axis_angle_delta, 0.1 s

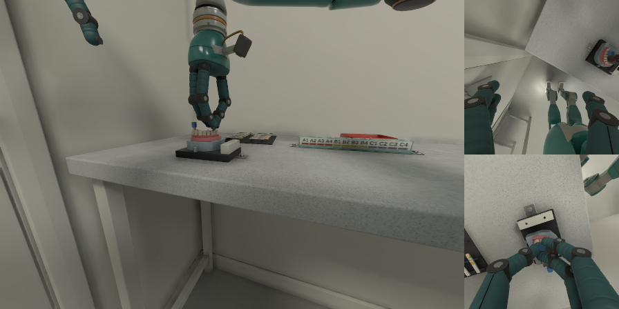R 509 -4 72, 0 1 -100, -76 65 1, 0, tips 0 -10 145, 12 8 147, -12 -2 144. L 452 231 193, 0 0 -100, 0 -100 0, 126, tips 0 75 145, 12 -74 147, -12 -74 147. Base. Camera 186 -10 82, 96 -10 -24, -11 -99 0

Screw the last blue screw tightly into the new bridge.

right position: 0.2 -0.2 0.0; rotation: 0.00 0.00 -1.00 29.7; gripper: 0.0; thumb: 0.0 0.9 -0.4; index: 0.0 -0.9 -0.4; middle: 0.0 -0.3 -0.1
left position: 0.0 0.0 0.0
base: 0.0 0.0 0.0
